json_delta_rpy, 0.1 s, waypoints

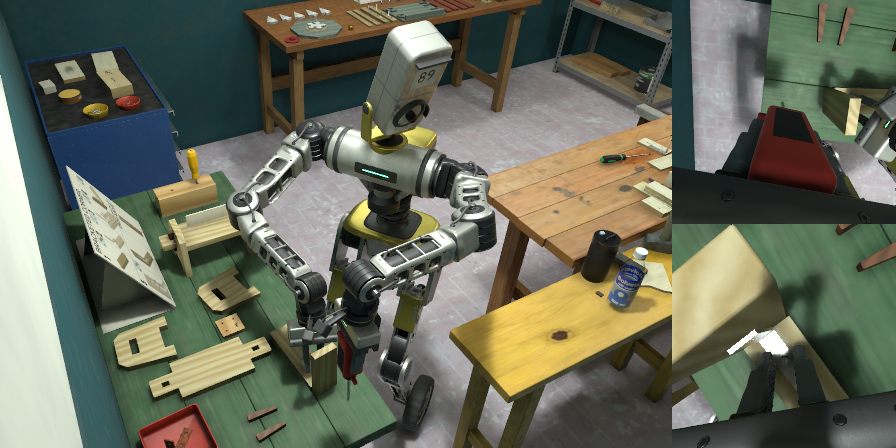R 516 41 860, 25 17 -95, 62 -79 2, 20. L 594 172 1055, 7 -6 -100, -63 -77 0, 42. Base. Camera 1267 475 1988, -70 -35 -63, -46 89 1

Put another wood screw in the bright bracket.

{"right": {"position": {"x": 0.1, "y": 0.0, "z": 6.0}, "rotation": {"roll": 0.0, "pitch": 0.0, "yaw": 0.7}}, "left": {"position": {"x": 0.5, "y": 0.3, "z": 0.0}, "grip": 0.29}, "base": {"forward": 0.2, "left": 0.1, "turn_left": 0.0}}
